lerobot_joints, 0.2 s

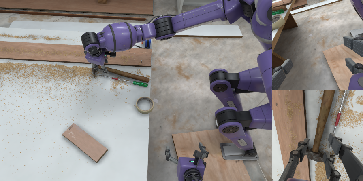R joints 100 31 -26 52 23 -106 37, 812 -192 386, -5 -34 -94, 24 91 -34, 48. L joints 12 55 3 109 -72 62 -99, 395 216 314, 4 -83 -56, -100 -3 -2, 128. Torso joints 11. Camera 586 551 1194, 4 -59 -81, -100 -7 1
{"right_j1.pos": 100.4, "right_j2.pos": 31.0, "right_j3.pos": -26.4, "right_j4.pos": 52.3, "right_j5.pos": 23.0, "right_j6.pos": -106.0, "right_j7.pos": 36.6, "right_grip.pos": 37, "left_j1.pos": 12.4, "left_j2.pos": 55.2, "left_j3.pos": 3.3, "left_j4.pos": 109.0, "left_j5.pos": -72.4, "left_j6.pos": 61.8, "left_j7.pos": -98.7, "left_grip.pos": 100, "t1.pos": 10.9}

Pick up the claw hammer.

{"right_j1.pos": 99.0, "right_j2.pos": 31.0, "right_j3.pos": -26.4, "right_j4.pos": 51.0, "right_j5.pos": 22.6, "right_j6.pos": -103.0, "right_j7.pos": 36.3, "right_grip.pos": 27, "left_j1.pos": 12.4, "left_j2.pos": 55.2, "left_j3.pos": 3.4, "left_j4.pos": 108.9, "left_j5.pos": -72.3, "left_j6.pos": 61.8, "left_j7.pos": -98.8, "left_grip.pos": 100, "t1.pos": 10.9}
